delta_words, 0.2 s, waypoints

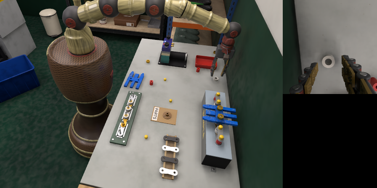R 465 762 927, 0 100 0, -98 0 22, 48. Base. Camera 1623, 0 72 70, 100 0 0

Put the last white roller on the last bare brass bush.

R right 3 down 25 near 1 tipaway 0 B500501500
